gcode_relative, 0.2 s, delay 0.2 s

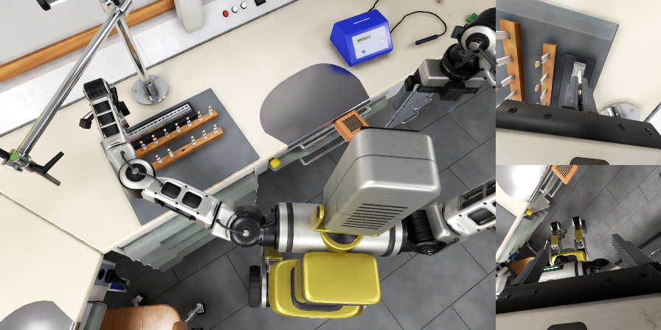R 295 -172 427, 0 0 -100, 0 -100 0, 110. L 397 648 94, 0 0 -100, 83 56 0, 4. Base. Camera -135 212 1033, 40 1 -92, 3 -100 0

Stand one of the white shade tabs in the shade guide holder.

T2 G91 G1 X0.3 Y-0.2 Z-5.3 A0.0 B0.0 C0.0 S0.0
